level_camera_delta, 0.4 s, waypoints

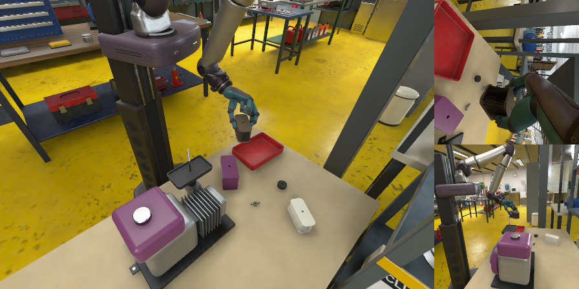R 98 445 607, 7 69 -72, 99 0 10, 39, tips 15 17 124, 24 71 125, 6 71 125, -10 43 56, -22 41 51. Base. Camera 674, 1 67 75, 100 -1 0

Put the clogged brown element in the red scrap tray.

R583611590500445500486t502523495i499488497m500489496r500499500l501500500 B500500500
